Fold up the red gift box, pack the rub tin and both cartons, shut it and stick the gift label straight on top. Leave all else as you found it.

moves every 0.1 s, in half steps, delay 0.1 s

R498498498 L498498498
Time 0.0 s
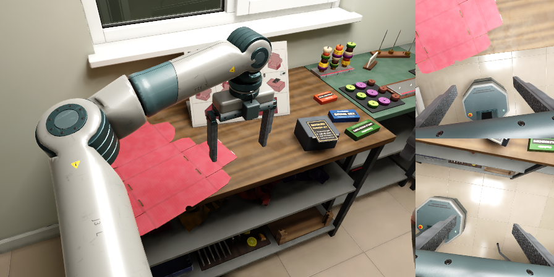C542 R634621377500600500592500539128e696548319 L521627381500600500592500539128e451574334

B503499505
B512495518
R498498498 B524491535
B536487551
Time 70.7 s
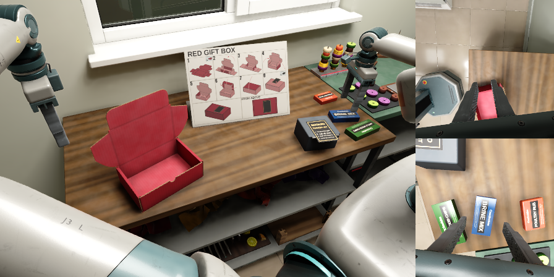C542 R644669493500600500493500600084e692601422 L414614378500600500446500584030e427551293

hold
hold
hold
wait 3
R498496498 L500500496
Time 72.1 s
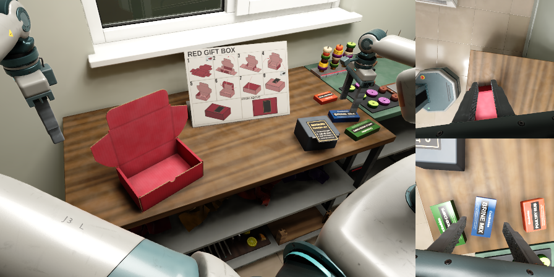C542 R643672493500600500493500600084e691602422 L412611378500600500438500579030e428550294

R498570494
hold
hold
hold
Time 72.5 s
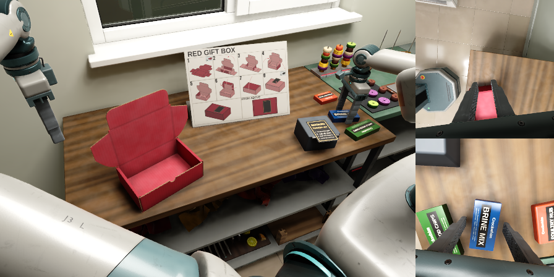C542 R643684492500600500494500600084e691605422 L412611378500600500438500579030e428550294

R500498498
hold
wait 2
R500498498500500500469
hold
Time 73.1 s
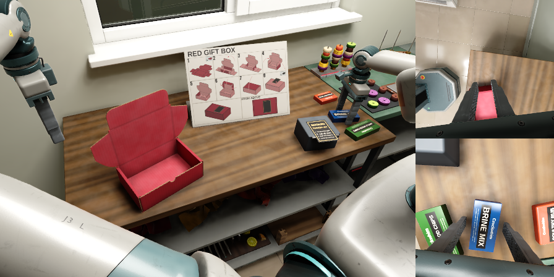C542 R643685492500600500494500600084e691605422 L412611378500600500438500579030e428550294

hold
R500490498
R500454498e500484502
R500410498e502472500
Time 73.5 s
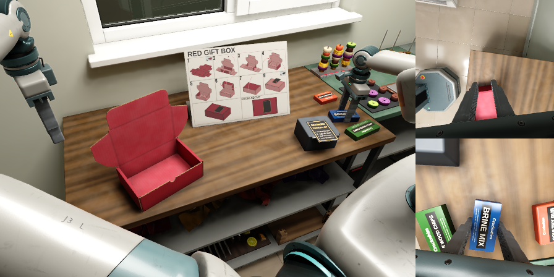C542 R643685492500600500494500600055e691605422 L412611378500600500438500579030e428550294

R500372498
R500362498
R500394498
R500438498
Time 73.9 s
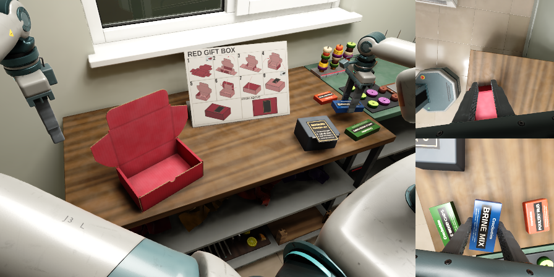C542 R643670492500600500494500600055e692600422 L412611378500600500438500579030e428550294

hold
hold
hold
hold
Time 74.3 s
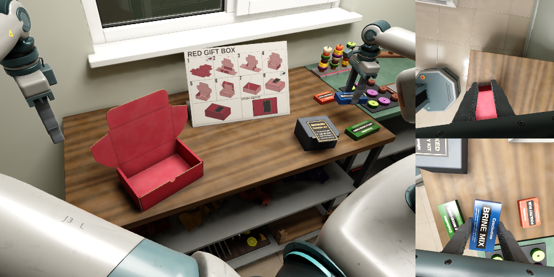C542 R643662492500600500494500600055e692599422 L412611378500600500438500579030e428550294

R454476474500506500500
R407462453500512500500
R363458432500518500500
R343470422500522500500
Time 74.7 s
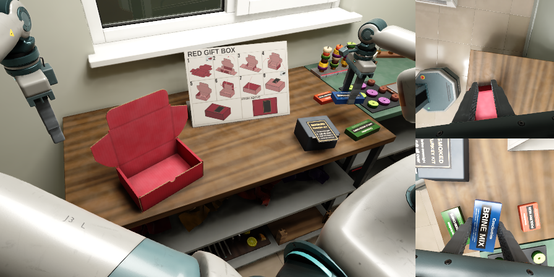C542 R636660489500600500497500600055e691599423 L412611378500600500438500579030e428550294

R338482418500524500500e438494546 Le500504506
R338492418500524500500e426494551
R338494418500524500500e416494554
R338496418500524500500e408498555
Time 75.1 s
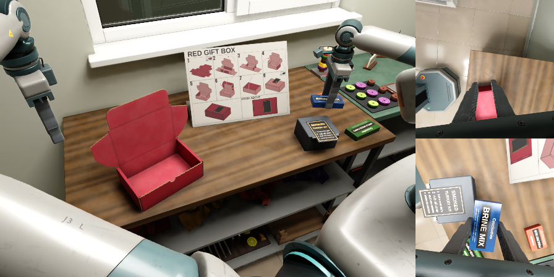C542 R611657477500600501510499599055e683598429 L412611378500600500438500579030e428550294

R336498416498524502500e394496556
R336498416498524502500
R336498416498524502500
R338496418500524502500
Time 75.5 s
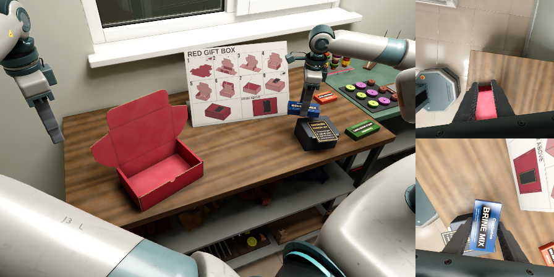C542 R585657465500600500523500597055e668597437 L412611378500600500438500579030e427550294

R338496418500524502500
R338496418500524500500e347498539
R338496418500524500500e343492530
R338496418500524500500
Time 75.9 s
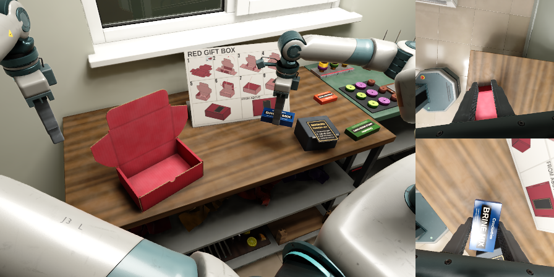C542 R560657452501600500535500594055e647597445 L412611378500600500438500579030e427550294

R338498418500524502500
R338496418500524502500
R338496418500524502500
R338498418500522502500e329496481
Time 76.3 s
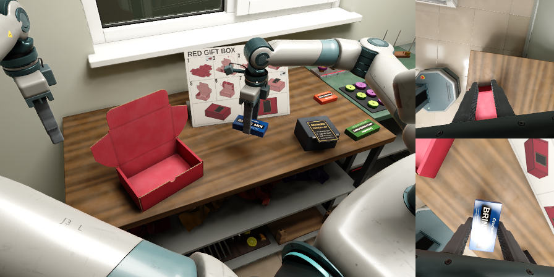C542 R537657442501600500546500589055e622596448 L412611378500600500438500579030e428551294

R340498418500522502500e332494471
R340498418500522502500e331494459
R340496418500524502500e329494447
R340498418500524502500
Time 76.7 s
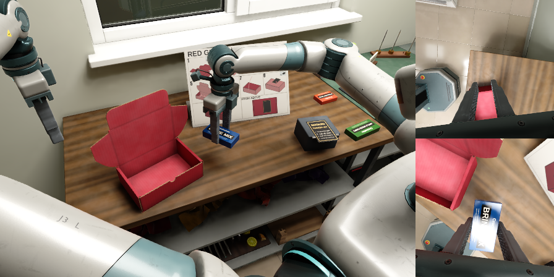C542 R509657428501600500558500582055e595595444 L412611378500600500438500579030e427550294

R340496420502524502500
R340496420502524502500
R340498420502524502500
R340502420500524502500e344500386
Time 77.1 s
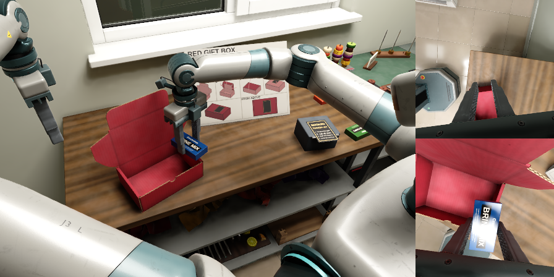C542 R486657417501600500567500575055e569595434 L412611378500600500438500579030e428551294

R342516420500524502500e349508372
R353528427502522502500e362512365
R394528446502516502500
hold
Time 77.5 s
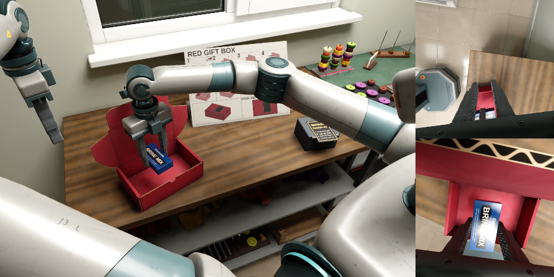C542 R458660404501600499577500564055e545595416 L412611378500600500438500579030e428550294

hold
hold
L504496500
hold
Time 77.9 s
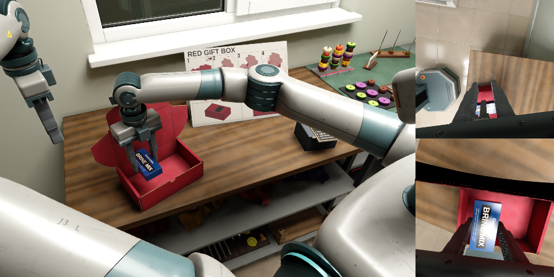C542 R453661402500600500578500562055e538596408 L412611378500600500438500579030e428550294

hold
hold
hold
R506498500
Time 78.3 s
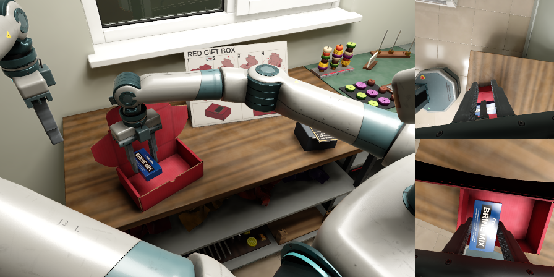C542 R453662401500600500578500562055e539596408 L411611378500600500438500579030e428550294

hold
hold
hold
R504534500
R502570502
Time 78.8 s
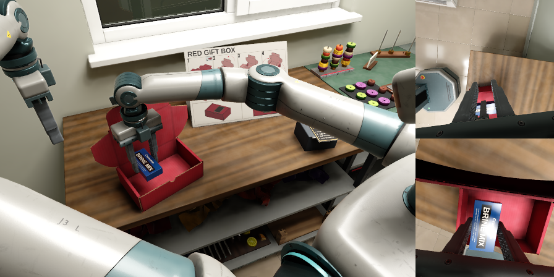C542 R454662402500600500578500562055e539597409 L412611378500600500438500579030e428550294

R502604504
R502614506
R502598504e497556488
R504572502
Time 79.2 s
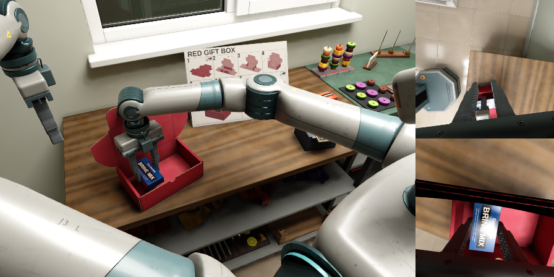C542 R453675402500600500578500562055e539605408 L411611378500600500438500579030e428550294

R504540500
hold
hold
hold
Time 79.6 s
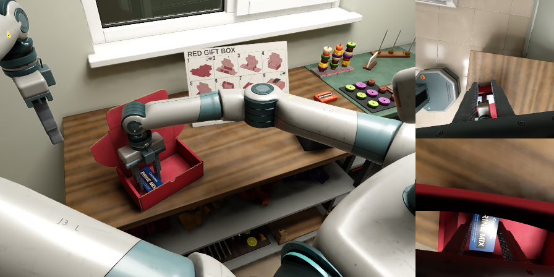C542 R453684403500600500578500562055e539609407 L412611378500600500438500579030e428550294

hold
R502500498500500502530
hold
hold
hold
